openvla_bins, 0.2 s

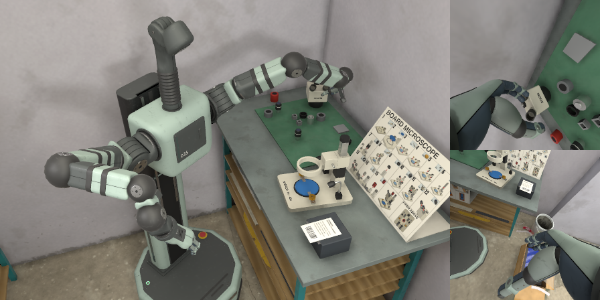R -134 255 1194, -29 45 84, 95 26 18, 81, tips 13 -10 103, 18 89 104, 3 90 105, -11 90 102. L 455 -252 1882, -53 31 79, -74 27 -61, 53, tips 13 -7 104, 20 -72 105, 5 -72 105, -8 -34 55. Base. Camera 1209, -4 -77 -64

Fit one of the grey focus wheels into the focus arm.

128 128 128 128 128 128 255 128 128 128 128 128 128 128 128 128 128 128 128 129 147 162 145 125 115 166 128 128 128 128 128 128 128 128 128 128 128 128 128 128 128
